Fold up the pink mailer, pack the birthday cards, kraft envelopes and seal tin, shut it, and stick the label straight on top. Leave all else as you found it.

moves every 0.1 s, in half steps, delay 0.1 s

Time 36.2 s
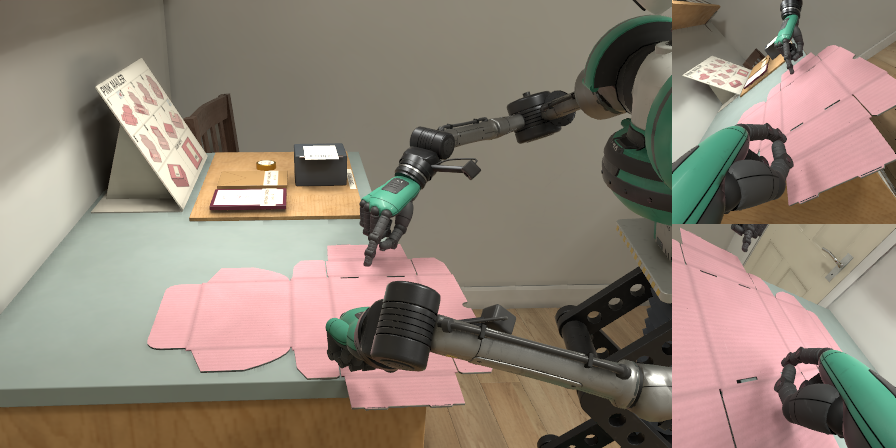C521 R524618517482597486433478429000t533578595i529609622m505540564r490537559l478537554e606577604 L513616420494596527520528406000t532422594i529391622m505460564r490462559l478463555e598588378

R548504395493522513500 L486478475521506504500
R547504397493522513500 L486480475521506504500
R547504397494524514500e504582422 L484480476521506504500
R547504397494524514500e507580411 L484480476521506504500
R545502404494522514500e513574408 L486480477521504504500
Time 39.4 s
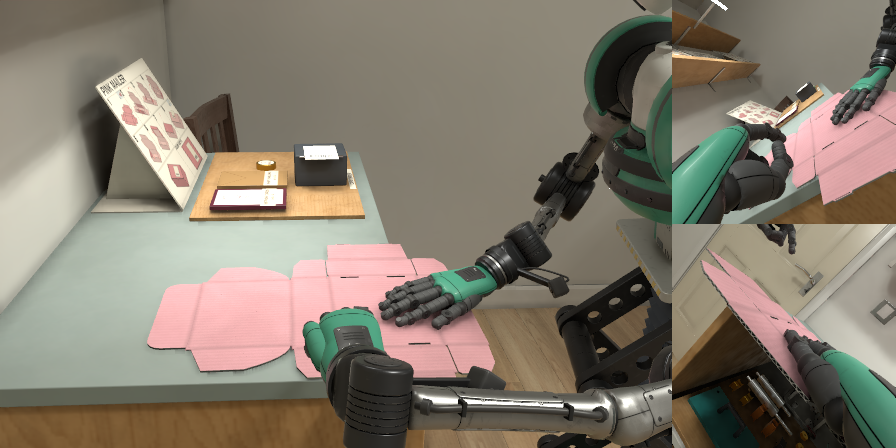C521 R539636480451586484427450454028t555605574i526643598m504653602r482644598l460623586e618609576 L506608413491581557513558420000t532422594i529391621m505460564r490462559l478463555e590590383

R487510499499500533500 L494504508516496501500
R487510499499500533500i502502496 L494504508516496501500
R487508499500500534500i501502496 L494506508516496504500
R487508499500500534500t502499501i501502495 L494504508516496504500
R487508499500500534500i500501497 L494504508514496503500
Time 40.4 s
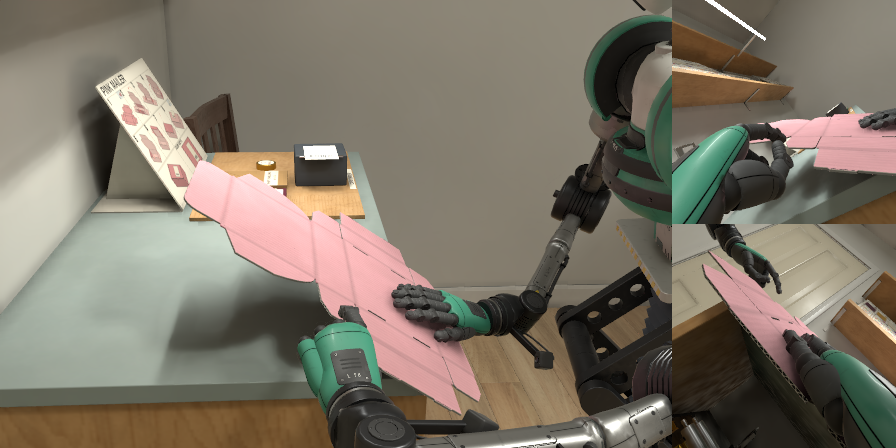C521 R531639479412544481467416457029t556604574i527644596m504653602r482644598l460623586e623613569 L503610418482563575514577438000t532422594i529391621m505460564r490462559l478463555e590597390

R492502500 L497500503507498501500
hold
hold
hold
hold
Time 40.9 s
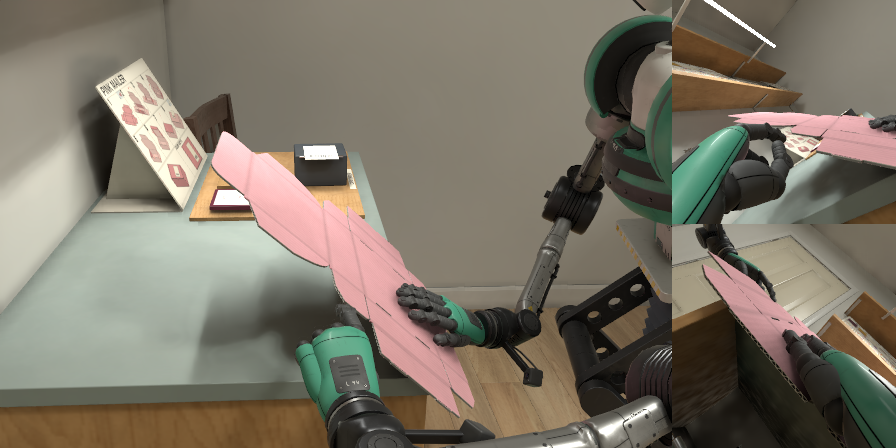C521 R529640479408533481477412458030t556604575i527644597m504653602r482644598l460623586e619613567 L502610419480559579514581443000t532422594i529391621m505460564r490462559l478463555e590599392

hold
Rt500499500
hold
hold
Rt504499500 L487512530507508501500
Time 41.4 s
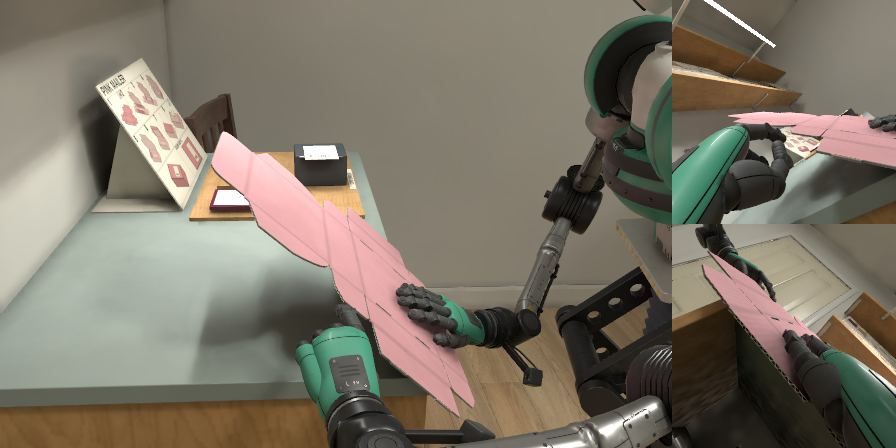C521 R529639479408533481477412457030t556603574i527644597m504653602r482644598l460623586e619613567 L502610419480559579514581443000t532422594i529391621m505460564r490462559l478463555e590599392

Rt505498500 L475522559513518501500
Rt503499501 L472520585517524503500
Rt499500501 L476508592517522503500
Rt499500501 L477494593514516503500
Rt496501501 L477480588510510501500
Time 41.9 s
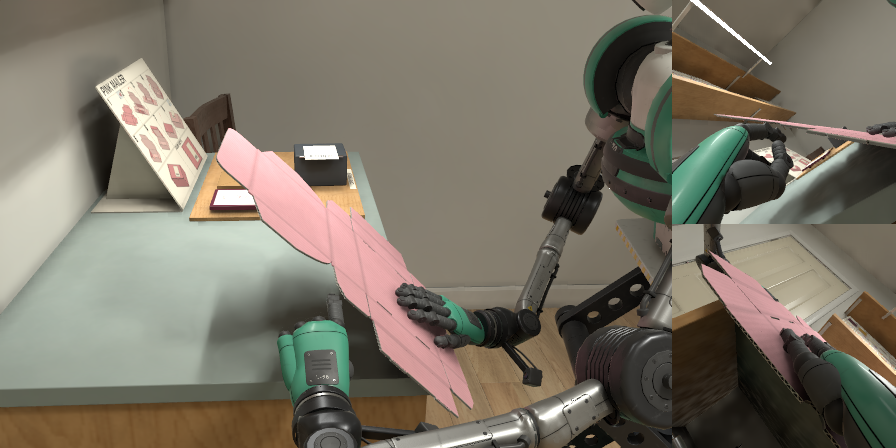C521 R529640479408534481477412458031t559603574i527644596m504653602r482644598l460623586e619613567 L498613435491549587506587451000t532422594i529391621m505460564r490462559l478463555e578599401

Rt496501501 L477474585506506500500e477500531
Rt496501501 L476472583503504500500
R500500500501500496500t497501501 L479472572500504500500i500499500
R504500501501500490500 L486474559497502500500
R508500500501500479500 L497480531492500500500
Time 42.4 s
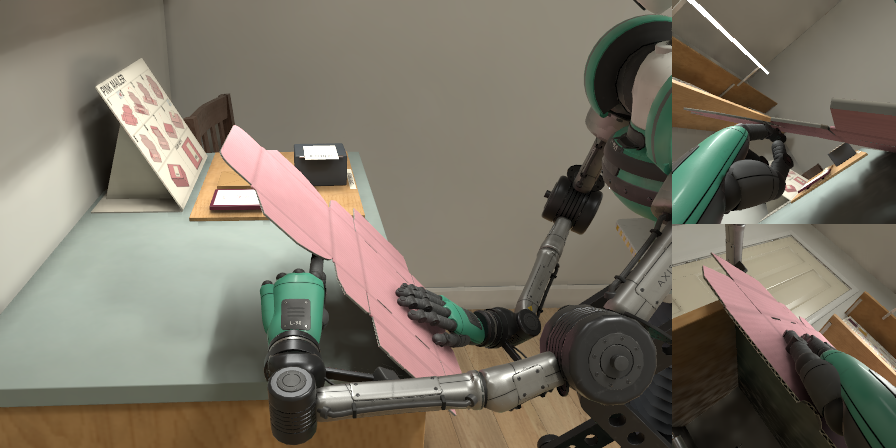C521 R529640479408534481476413457030t555604575i526644596m504653602r482644598l460623586e619612568 L492607456497545589502589455000t532422594i529390621m505460564r490462559l478463555e571598411

R513500499503502469500t501500499 L508484508486500500500
R514500500503502463500i500498502 L513490493480500500500
R513500501504502462500 L511496492477500500500
R510500501507502462500i501497503r501498503 L507500490477500500500
R510498501506502460500i501497504e524504496 L506504492477500500500
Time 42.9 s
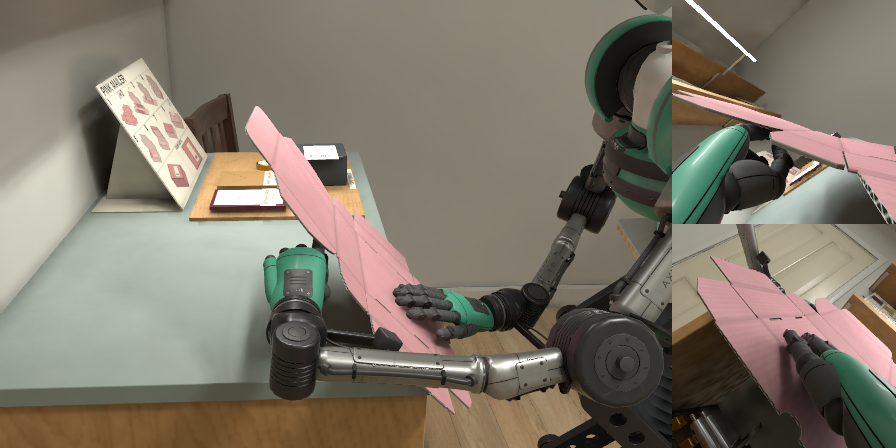C521 R533639479418554482457421456032t555604574i526645595m504657597r482647594l460623586e628613569 L494604459497557582502582443000t532422594i528390622m505460564r490462559l478463555e573599408

R508498500507502459500r501496505 L506508492477500500500i501499499
R507500501509504458500i500497504r501496505 L507512493479500499500
R504502501510504456500i500497504m500494507 L506512494480500500500i501500499
R503504503510504453500m500494508r500494507 L507514496482500501500
R503504503510502453500i501498502m500493509 L507516496482500501500
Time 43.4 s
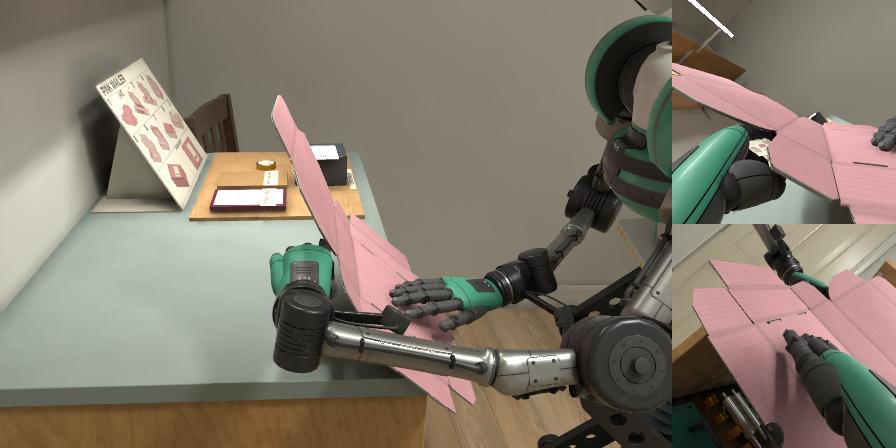C521 R538636480435575484437436455032t555604574i527644596m505658596r483648593l460623586e630613571 L496606457498571570503570429000t532422594i528390621m505460564r490462559l478463555e575597403

R503504503511502452500m500492510r500493508 L507520496482500501500i501500500
R503504503511502452500m500491511r501493508 L507522496483500500500i501501500
R504504501511502452500i500497503m500490512r501492509 L511524497483500500500
R501506501510502459500i500496503m500489512 L528522497477500500500
R501512501509502469500i500497503m500488513 L547522499472500500500t502498498i501498500
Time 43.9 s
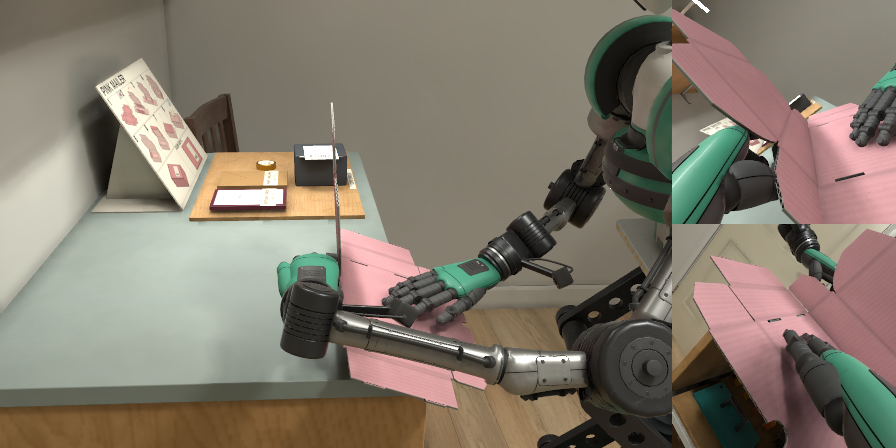C521 R541634480457589487423456453031t555604574i527644596m505657598r483646596l460623586e620611573 L498611456498580560503560420000t532423596i529392621m505460564r490462559l478463555e577597400

R499522501504502484500i500497504r500494507 L552528499466500500500t502498497i500499500
R496522501500500497500i499498502r500496504 L547534499466500500500t502499498i500499500
R496526501499500499500i499497503m499492508r500496504 L534538500470500499500e520490472
R496524501501500496500i500498502 L524540501476500499500i500501501
Rr500497503 L510528501i500501501
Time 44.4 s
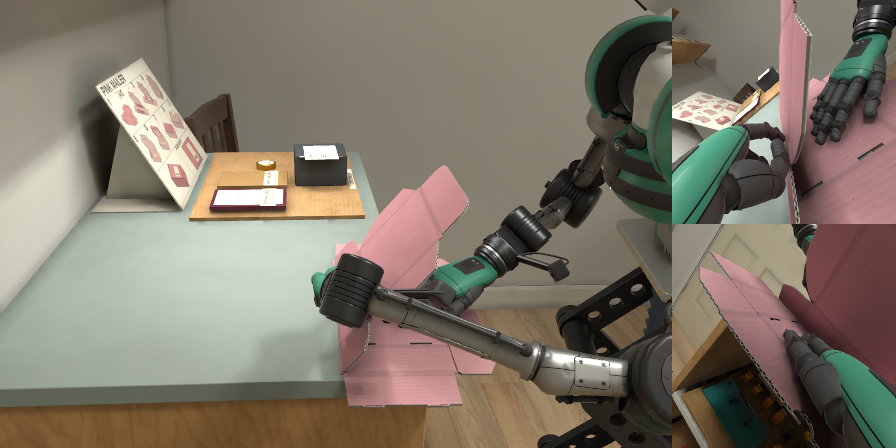C521 R541635480464592486421462453028t555604574i527642597m505652603r483642601l460623586e619611572 L509619454498594535503535406000t533420592i529389621m505460564r490462559l478463555e585596392

Rm500493507 Lt500502502
Rr500497502 Lt501503504i502506502
Ri500497503m500493507r500498502 Lt501504505
Rm500493507r500499501 Li503507503
Ri500497504m500493507 Lt501505505
Ri500496505m500493507r501499501 Lt501505506i503508503
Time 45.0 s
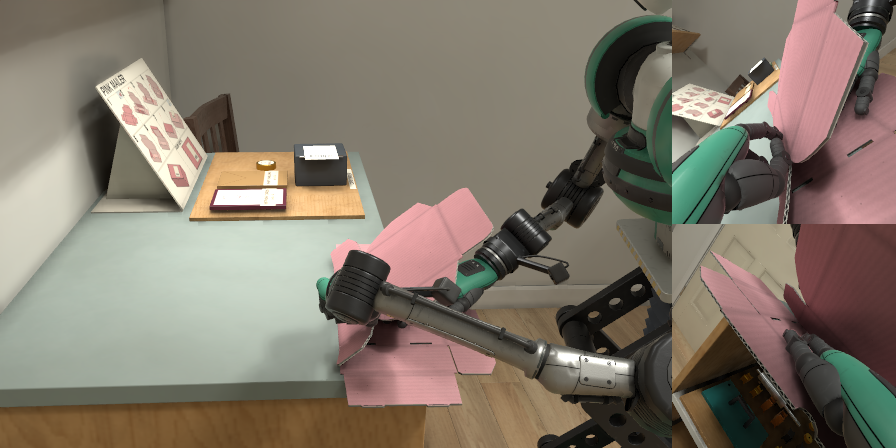C521 R541635480463592485421461453029t555604574i527643597m504653603r482643599l460623586e620611573 L510620454499595531504531405000t533420592i527386620m505460564r490462559l478463555e585596391

Ri500497504m500493507r501499500 Li504508503
Rr501500500 L503516500t500505506i504508503
Rr500499501 Lt500505506i504509503
Rr500500501 Lt500506506
Rm499493507r500499501
Rr500500501 Li504509503
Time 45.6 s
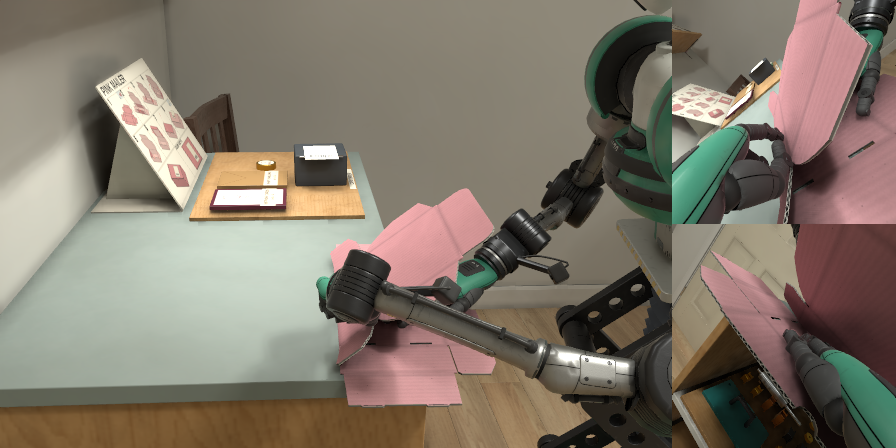C521 R541635480463592485421461453029t555604574i527644596m505653602r483644598l460623586e620611573 L510620455499595532505532405000t533421594i528388621m505460564r490462559l478463555e585596391

R499516501504502493500 Li504510503
Rr500499500
Rr500496503 Li504510503
Rr500500499 Li504511503
L504518499494504500500
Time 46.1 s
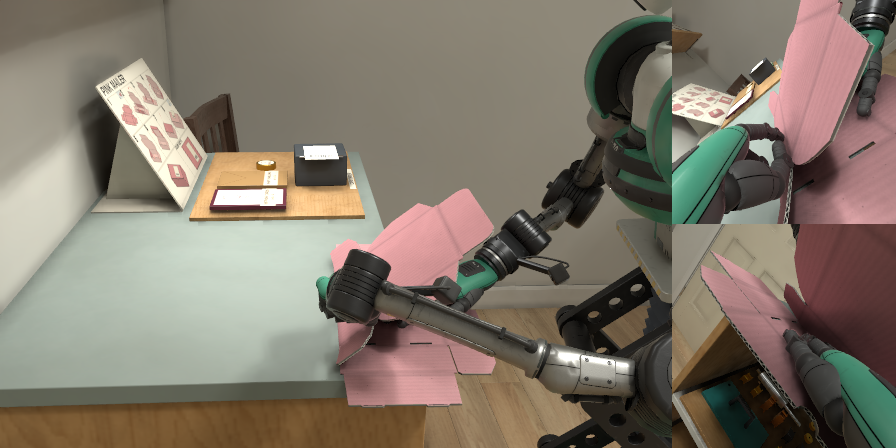C521 R541635480463592485421460453029t555604574i527644597m504653602r483643600l460623586e620611573 L510620455498595532505532405000t533422595i528388621m505460564r490462559l478463555e585596391

Rr500501498 Li505512503
Rr500501498
Rr500501497 Lt501505504
Rr500501497 Li505513504
Rr500501496
Rr500501495
Ri500496503r500501496 Lt500504503i504513504
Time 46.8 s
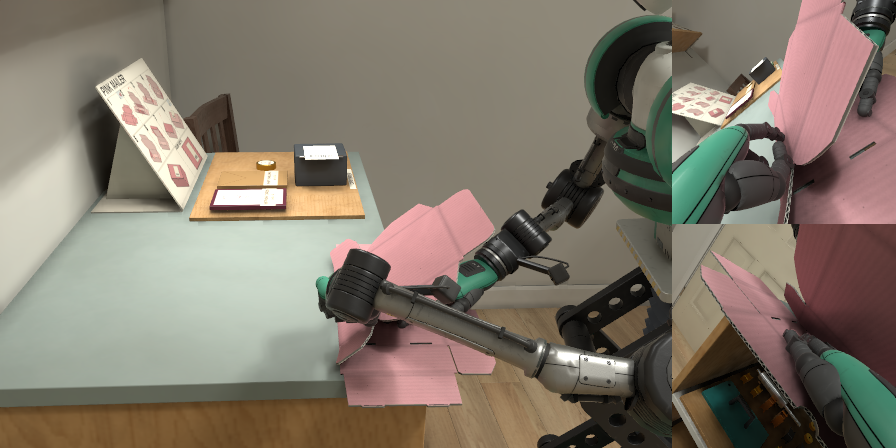C521 R541635480463592485421460453029t555604574i527644596m504653602r483644598l460623586e620611573 L510620455499595531505531405000t533423595i529389621m505460564r490462559l478463555e585596391

Rr500501500 Li504514504
Ri500496504r500502500 Lt500503503
Ri500497504m499493508r500499502 Lt501503504
Rr500499502 Li504515504
Ri500495505
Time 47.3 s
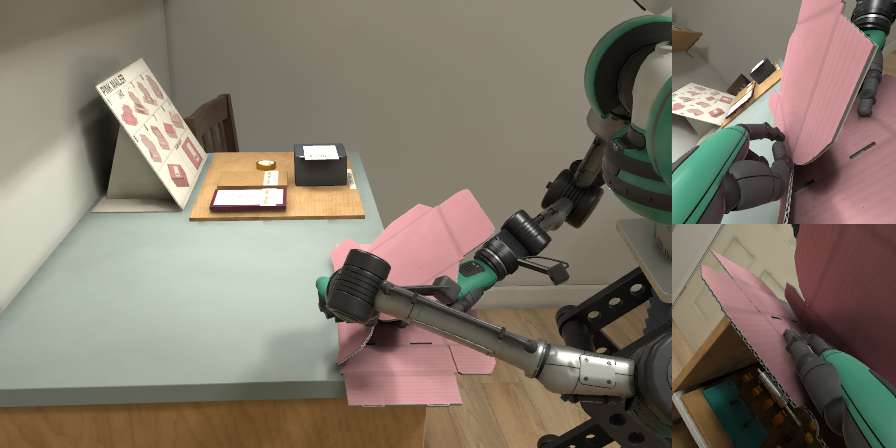C521 R541635480463592485421461453030t555604574i527644595m504654601r482646596l460623586e620611573 L510620455499595532505532405000t533423595i529389621m505460564r490462559l478463555e585596391

Ri500495506 Lt501502503
Ri500495506
Rm500492509 Li504516504
Lt501502502
Rm499493508
Ri500495506m499491509 Lt501501501i504517505
hold
Rm499490509
Ri500495505m499492507 Lt500501500
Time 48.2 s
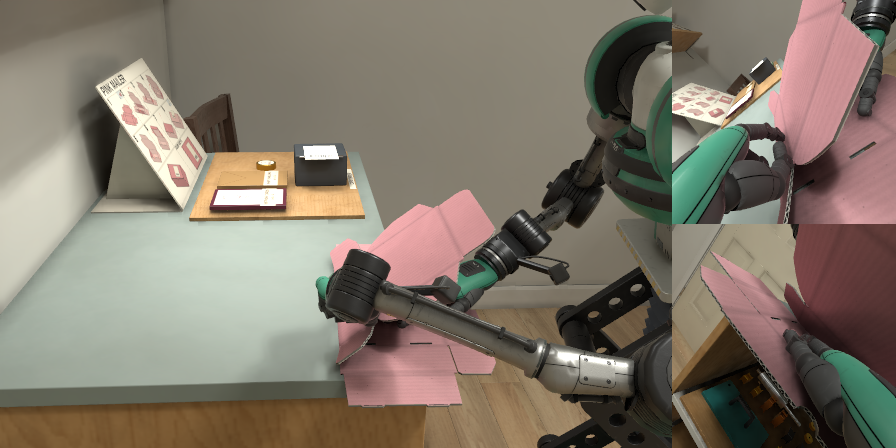C521 R541635480463592485421460453029t555604574i527644597m504653602r482645597l460623586e620611573 L510620455499595532505532405000t533423596i529389621m505460564r490462559l478463555e585596391

Rm500493507
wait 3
Rm499493508 Li503518504
hold
Lt501501501i503519504
Rm499493507
Rm499494506 Lt501500501i503519505
Ri500494506m499493507
Li503520505
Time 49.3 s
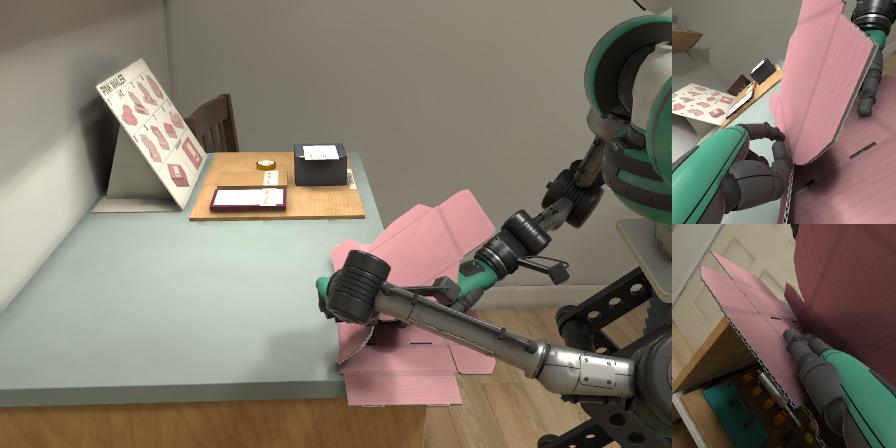C521 R541635480463592485421460453029t555604574i527644596m504653602r482645597l460623586e620611573 L510620455499595532505532405000t533422595i529389621m505460564r490462559l478463555e585596391

hold
hold
Li503521505
hold
Lt500501500
hold
Li503522505
hold
Ri500494507 Lt501500500
Li503522505
hold
Li503523505
Ri500494506
hold
hold
Lt500500501
hold
Li503524505
hold
hold
Lt499500500
hold
hold
hold
Li502524505
hold
Li502525505
Lt501500500
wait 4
Lt500500499
Ri499494507
hold
hold
Ri500495506 Li503525506
Ri500495505 Lt500500501
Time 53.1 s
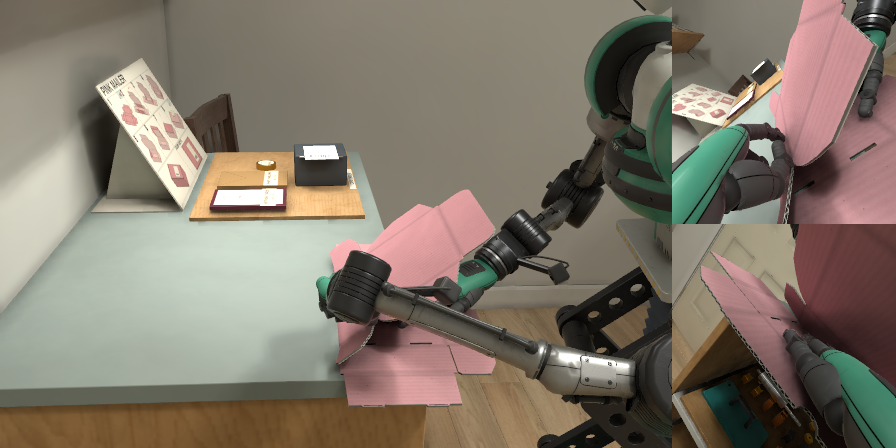C521 R541635480463592485421460453029t555604574i527644597m504653602r482645597l460623586e620611573 L510620455498595532505532406000t533422594i529390621m505460564r490462559l478463555e586596391

Ri500495506
Ri500495505 Li503524505
Li503525505
Ri500494506
Ri500495505m500494506 Li503525504
hold
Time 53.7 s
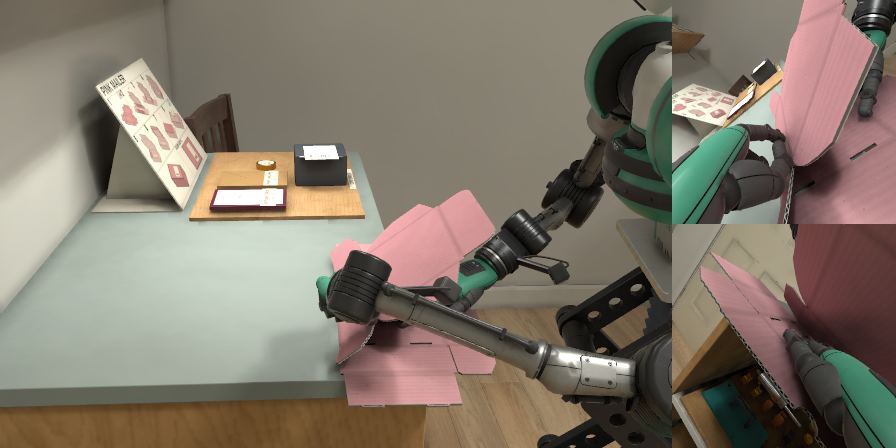C521 R541635480463591484421460453028t555604574i527643598m504652603r482645597l460623586e620611573 L510620455498595533505533406000t533422595i529391622m505460564r490462559l478463555e586596391

Ri500495504 Li503523504
Ri500495504 Li503524504
Ri500496503m499495505
Ri500497502
Ri500498501m499496505
Ri500498500
Ri501499499m500496505
Ri501499499m500496504 Li503523505
Ri500498500m499496504
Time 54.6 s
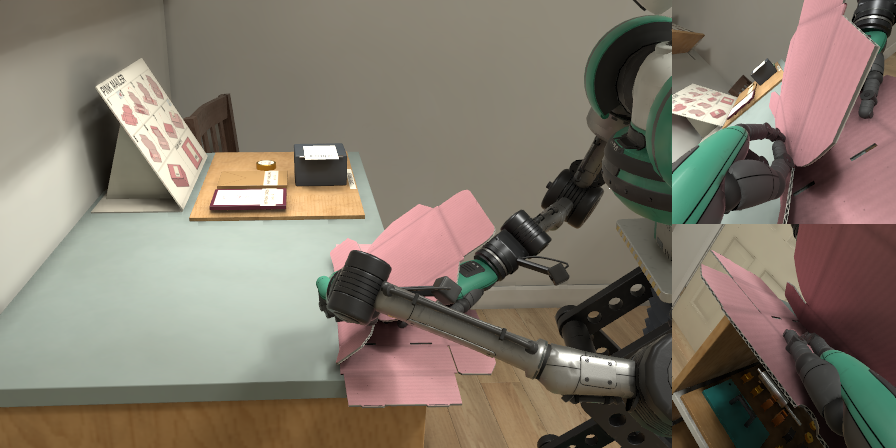C521 R541636480463592485421461453030t555604574i527645594m505655601r482645597l460623586e620611573 L510620455498595533505533406000t533422595i529390621m505460564r490462559l478463555e586596391

Ri500496503m499495505
Rt500500501i500497502m499493507r499500500
Ri500497503m499493508
R499512501i500497504m499493508
Rt501499501m499492508r500499501
Rt500499501i500497504m499492508
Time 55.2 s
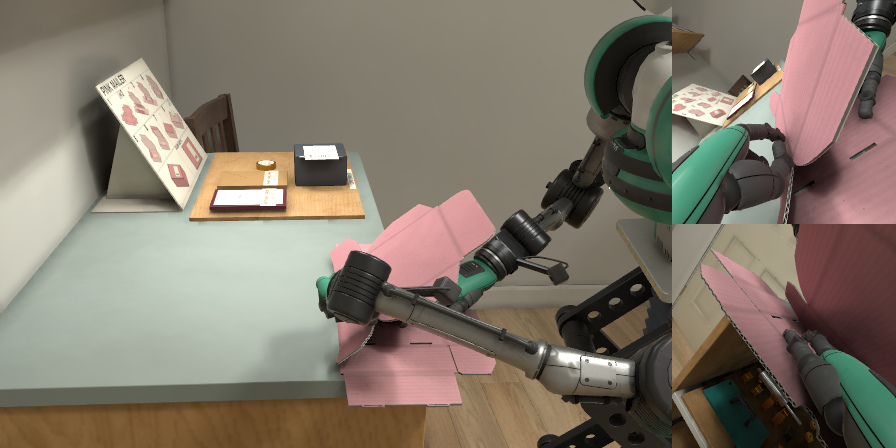C521 R541636480464592485421461453030t556604574i527644593m505655600r482646596l460623586e620611572 L510620455499595533505533406000t533422595i529390621m505460564r490462559l478463555e586596391

Ri500497505m499492508
Rm499492509
hold
Rt499500500i499496505m499491509
Rm499492509 Li503524504
Rt501500500 L500514497494504500500
Rt501500500i500496505 L482500496504504501500
L460486491517506503500
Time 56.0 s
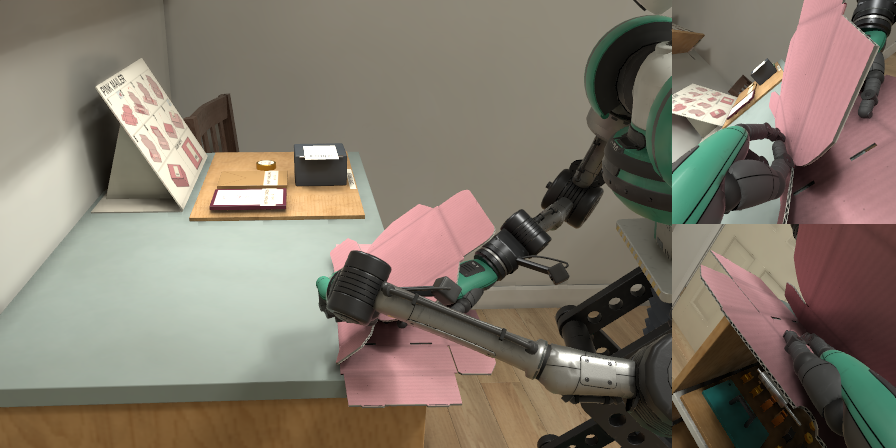C521 R541635480463592485421461453030t555604575i527644596m504654602r482645597l460623586e620611573 L510620455499594533506533406000t533422595i529391621m505460564r490462559l478463555e586596391

Rm499493508 L439492490528504503500i501520503
L429506489533502501500i500511501
Ri500496505m500491508 L432522477528502503500i500503500
Rm500489510 L441526466520502503500i499488499
Rm500491508 L463520472510500501500i498484498
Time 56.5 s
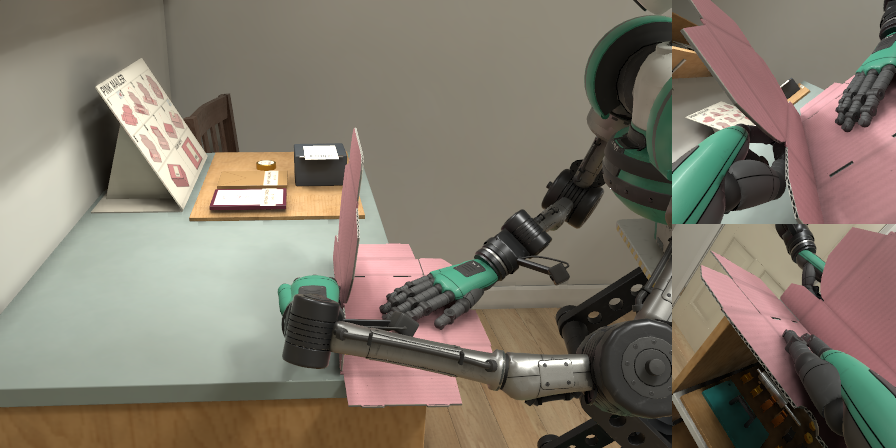C521 R541635480463592485421460453030t556604575i527644596m504654602r482645597l460623586e620611573 L496620453498585553503553415000t533423596i532415626m505460564r490462559l478463555e576596400

Rm499492507 Li497487498
Ri500497504 L499502499500500500500i498488497
Ri500496505m500491509 Li499490498
Ri500495506m500491509 Li500493498
Ri500493508
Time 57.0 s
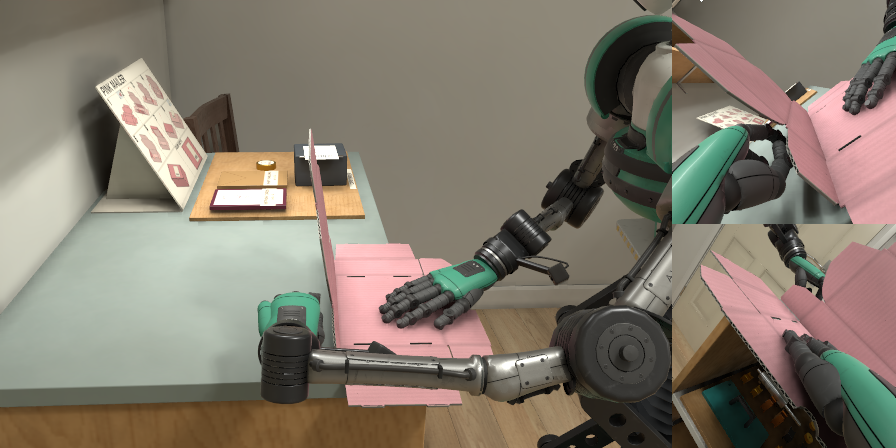C521 R541635480463592485421461453030t556604575i527644596m504653601r482645597l460623586e620611573 L492622450498582557502558418000t533422595i529393622m505460564r490462559l478463555e571594402

Ri500496504m500491509
Ri500492507m500491509 L508496511497502500500
Ri500496503m500491509 L530484533492504500500
Ri500497502 L551478540483506500500
Ri500498501 L566478527473504499500
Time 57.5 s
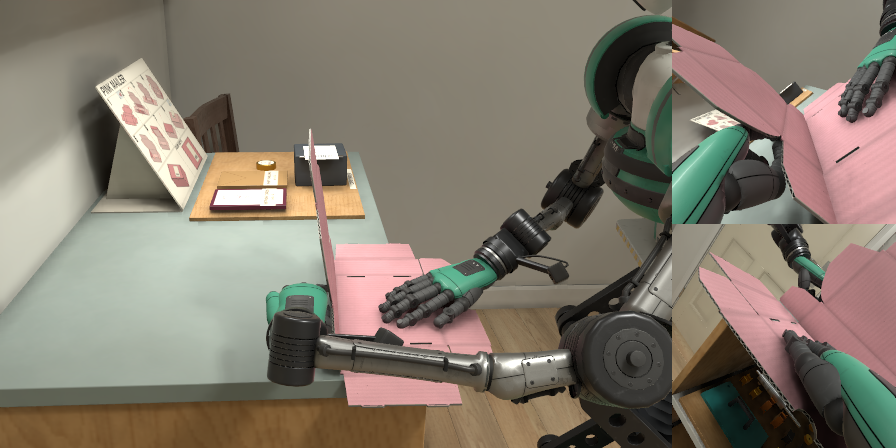C521 R541635480463591484421460453028t556604575i526642599m504652603r482645597l460623586e620611573 L496620454499584554501554416000t533422595i529390621m505460564r490462559l478463555e573595402

Ri500498501m500493508 L568492511467502499500t500500499
Ri500497501 L561510504469502500500
Rm500494507 L545524500477502500500
Ri500495503m500494507 L528528500484500499500
Ri500497502m500494507 L516526501490502499500
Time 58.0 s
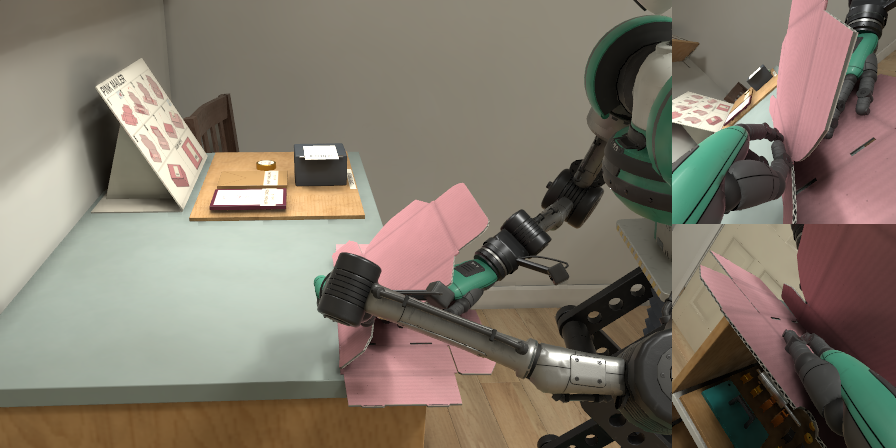C521 R541635480463592485421460453030t556604575i527643596m504654602r482645597l460623586e620611573 L510620455499594533500533406000t532421593i526388620m505460564r490462559l478463555e584596393

Ri501499500m500494507
Ri501500500 L508520503t502502503i503504502
Ri500496505m500493508 Lt502503504i504505502
Li504506503
Rt499501500i500496506 Lt503504504i504507503
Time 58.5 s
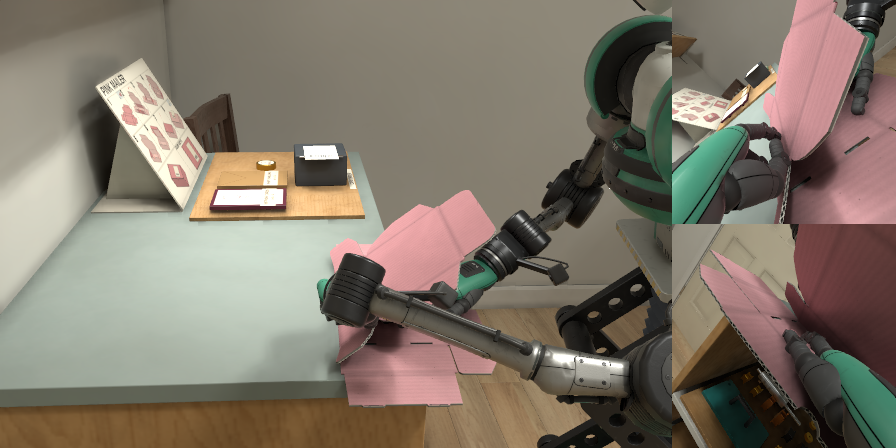C521 R541635480463592485421461453030t556604574i527644595m504654601r482645597l460623586e620611573 L510621454500595532501532405000t531420592i525385619m505460564r490462559l478463555e585596392

Ri500499502m499492508 L507518504t503505505i505508503
Rt499500500i500497503m499493506 Li505509503
Rt501499500i500495505 Lt503505505i505510503
Rt501500500i500496505m500492507 Lt503505505i506510504
Ri500497504m500492508 Lt503505505i506510504
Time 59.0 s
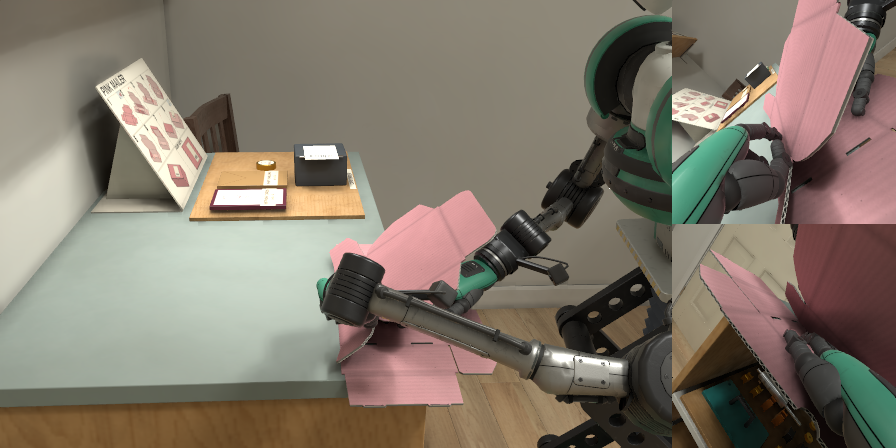C521 R541635480463592485421461453030t555604574i527644595m504654601r482645597l460623586e620611573 L510621455500595532501532405000t532421593i526387620m505460564r490462559l478463555e584596392

Rt499500500i500496505m500493507 Li506511504
Rt499500500i500495506 Lt503505504i507511503
Ri500494507 L510520501493504501500t503505504
Rt501500500 Li507512503
Rm499494507 L508520500i507512504
Li507513504
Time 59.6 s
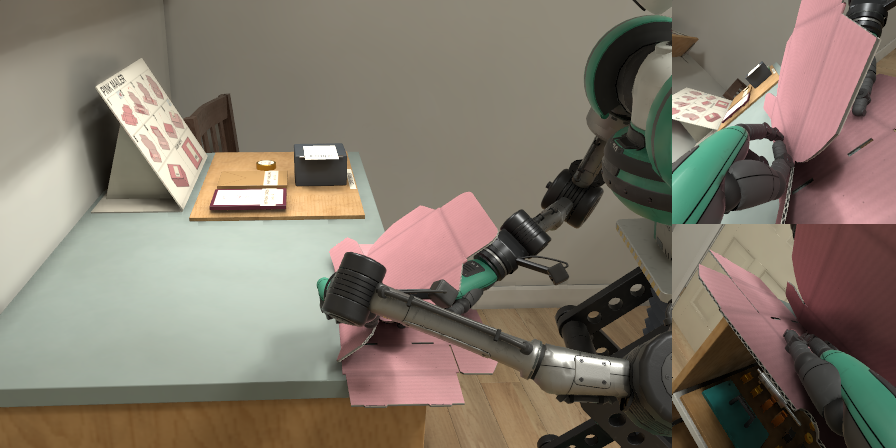C521 R541635480463592485421460453029t555604574i527644596m505653601r482645597l460623586e620611573 L510621455500595532502532405000t533422595i527388620m505460564r490462559l478463555e585596392

Ri499494507m499493508 Lt502504504i507513504
Rm499492509 Lt501504504i507514504
hold
hold
Ri499495505 Li507514504
Lt500503503i507515504
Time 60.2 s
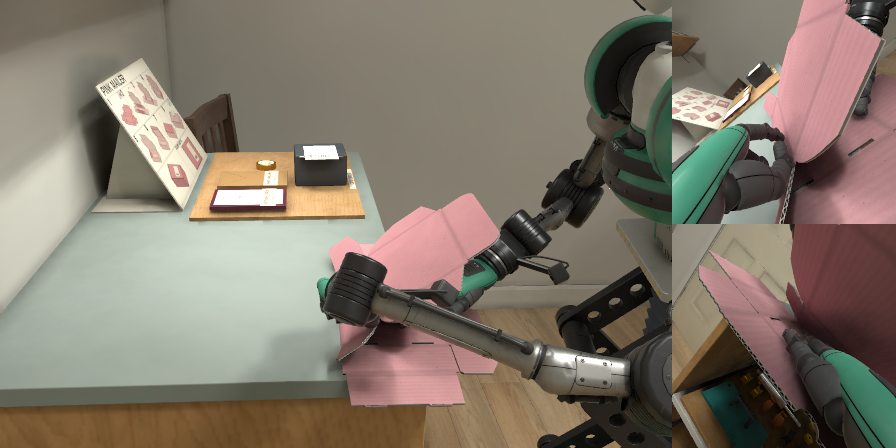C521 R541635480463592485421460453029t556604574i527643597m504653602r482645597l460623586e620611573 L510621455500595532502532405000t534423595i528389621m505460564r490462559l478463555e585596392

Rm499493507
Ri500495506 Lt500502502
hold
Lt499502502i508516504
Ri500496504 Lt499502501
Lt499501501
hold
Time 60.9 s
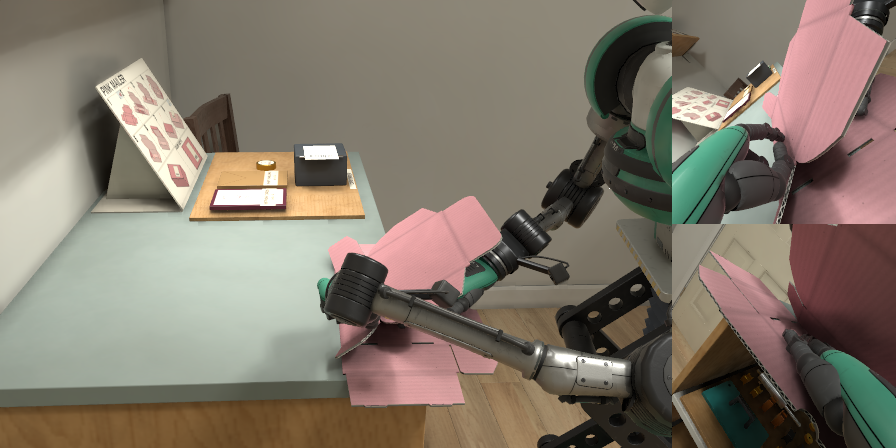C521 R541635480463592485421460453029t556604574i527644597m504653602r482645597l460623586e620611573 L510621455499595532502532405000t533424596i528389621m505460564r490462559l478463555e585596392

Ri500494506 Li507517504
hold
Lt500499500
Li507518504
Lt500499499
hold
Lt500499499i507519504
hold
hold
Ri499495506 Li507519504
Li507520504
hold
Li507520505
Ri500495505 Li507521505
Rm500494507
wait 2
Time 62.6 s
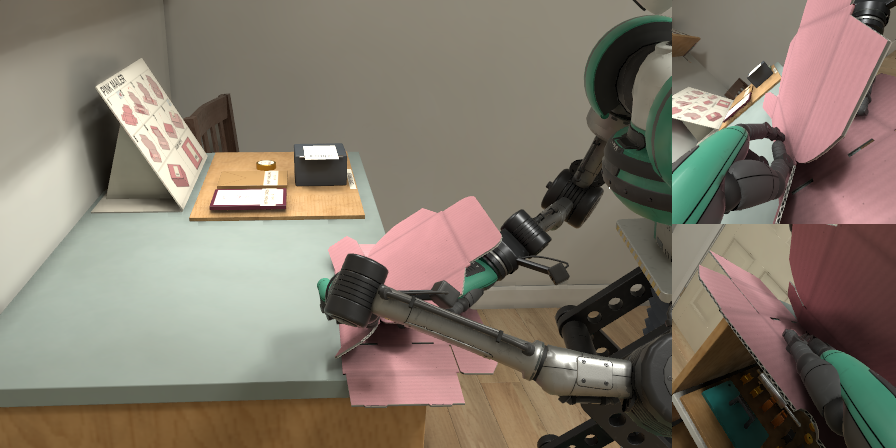C521 R541635480463592485421460453029t556604574i527644597m504653602r482645597l460623586e620611573 L510621455499595533503533406000t532422595i529389621m505460564r490462559l478463555e585596392

hold
Li507521505
hold
Rm499493506 Li507522505
Ri499494506
L496506499497508500500
Rm499493507 L475486497508508500500i506522505
Rm499492508 L451480496520506503500
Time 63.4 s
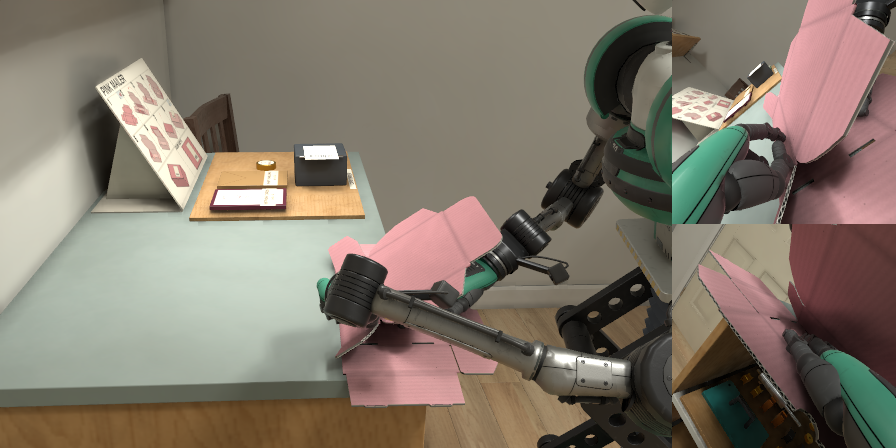C521 R541635480463592485421460453029t556604574i527643597m505653602r482645597l460623586e620611573 L510621455500594533502533406000t532422595i531391622m505460564r490462559l478463555e585596392

Ri499494507 L432494494531504503500i502514502
L425514487533502501500i500506500
L429526472527502501500i499499500
L449524469517502503500i496488498
Rm499492508 L475512480507500501500i496485497
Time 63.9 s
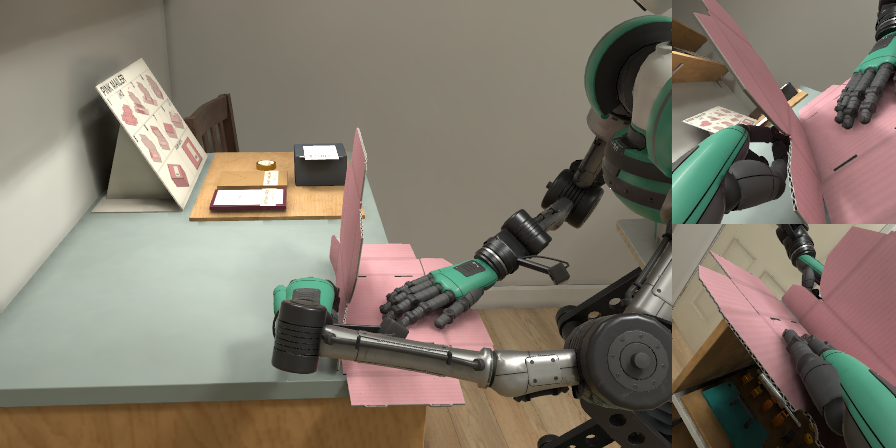C521 R541635480463592485421460453029t556604574i527643597m504653602r482645597l460623586e620611573 L495621453501584555500555416000t532422595i535411626m505460564r490462559l478463555e573595402

Ri499495506 Li497487497
Li497490497
Ri499496505
Ri499493507 Li498496499
Ri499492508m500492509 L497502500
